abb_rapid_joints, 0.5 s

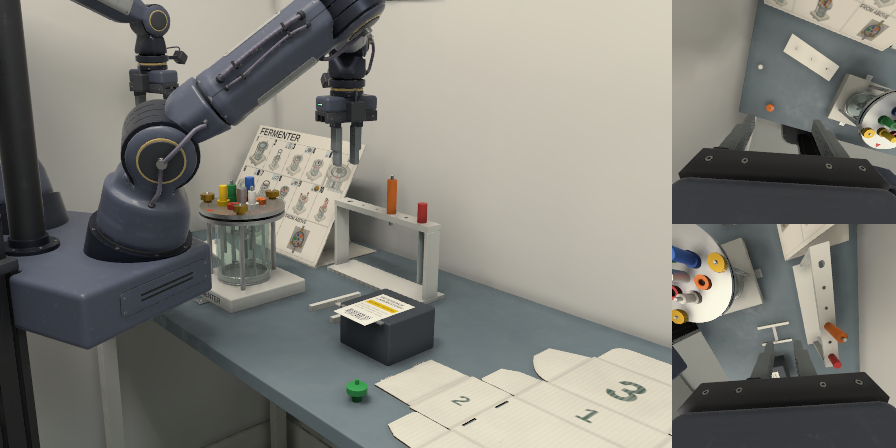R joints 45 37 61 93 -53 79 -32, 477 -287 1038, -1 0 -100, 86 -51 -1, 27. L joints -18 23 -9 96 -18 66 10, 462 185 1071, 0 0 -100, -13 -99 0, 82. Torso joints 566. Base. Camera -710 -932 1290, 84 47 -27, 49 -87 0
T_ROB_R: MoveAbsJ [45.1,37.1,61.0,92.8,-52.5,79.3,-31.8], vmax, fine, tool0;
T_ROB_R: g_MoveTo 27.4;
T_ROB_L: MoveAbsJ [-17.5,23.3,-8.8,95.5,-18.1,65.7,9.8], vmax, fine, tool0;
T_ROB_L: g_MoveTo 81.8;
Set_torso [566.5];
Set_base [0.0,0.0,0.0];

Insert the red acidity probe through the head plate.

T_ROB_R: MoveAbsJ [48.9,42.2,55.6,75.2,-54.4,82.1,-34.1], vmax, fine, tool0;
T_ROB_L: MoveAbsJ [-17.6,23.2,-8.8,95.4,-18.1,65.9,9.8], vmax, fine, tool0;
Set_base [-0.1,0.0,0.0];
